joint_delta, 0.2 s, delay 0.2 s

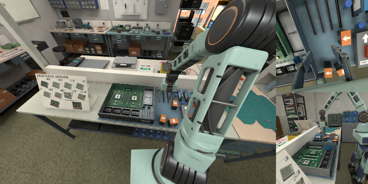R joints 26 26 17 115 -11 41 7, 454 -84 123, 0 0 -100, -14 -99 0, 70. Torso joints 441. Base. Head -1 47. Camera -1 133 697, 68 -1 -73, -2 -100 0

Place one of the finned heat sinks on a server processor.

R616500479496509502358500 B500500500
